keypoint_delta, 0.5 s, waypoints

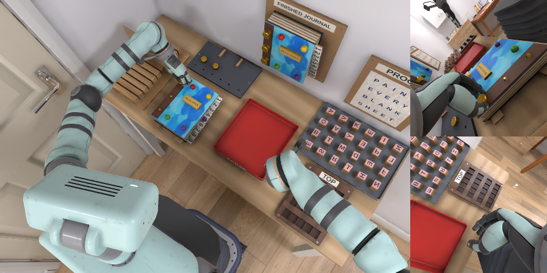R 70 861 228, -39 71 59, 39 71 -59, 19, tips 12 24 104, 20 55 105, 5 56 105. L -206 966 596, -1 100 0, -79 -1 62, 16, tips 12 -25 104, 20 -53 105, 5 -54 104. Base. Camera 1029, -12 92 36, 99 12 0

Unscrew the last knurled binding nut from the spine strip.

R500500500498497502501503497t500500500i500501500m500500500 L498499500511501468493501530t504478492i498512496m500511496 B500500500
